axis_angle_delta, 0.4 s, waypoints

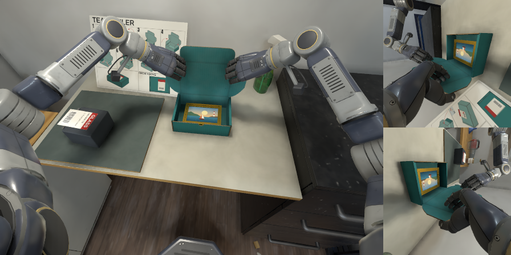R 662 -82 1076, 67 19 -72, -40 91 -13, 42, tips 15 18 124, 21 75 125, 4 75 125, -12 75 122, -27 76 109. L 656 157 1076, 69 -15 -71, 35 93 14, 42, tips 15 -17 125, 21 -74 125, 4 -74 125, -12 -75 122, -28 -77 109. Base. Head 8 52. Camera 110 11 1473, 61 9 -79, 14 -99 0

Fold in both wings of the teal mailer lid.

right position: -0.9 0.9 0.0; rotation: -0.02 0.00 -1.00 16.6; gripper: 3.9; thumb: 0.1 0.3 0.0; middle: 0.0 0.1 0.1; ring: 0.0 0.0 0.0; little: 0.0 0.0 0.0
left position: -0.9 -0.9 0.0; rotation: 0.00 0.01 1.00 16.8; gripper: 3.9; thumb: 0.1 -0.4 0.0; index: 0.0 0.1 0.0; middle: 0.0 0.1 0.0; ring: 0.0 0.0 0.0; little: 0.0 0.0 0.0
base: 0.0 0.0 0.0
head: -0.1 0.0
